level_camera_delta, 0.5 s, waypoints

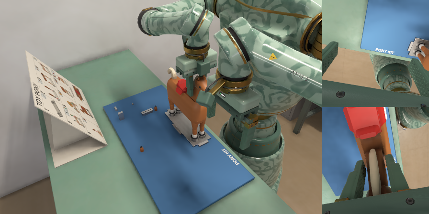R 74 436 591, 1 100 0, 89 0 46, 32. L 122 404 392, 0 100 0, -46 0 89, 110. Base. Camera 657, -5 64 76, 100 8 0

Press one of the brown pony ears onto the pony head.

R477428494 L500500500500500500500 B500500500
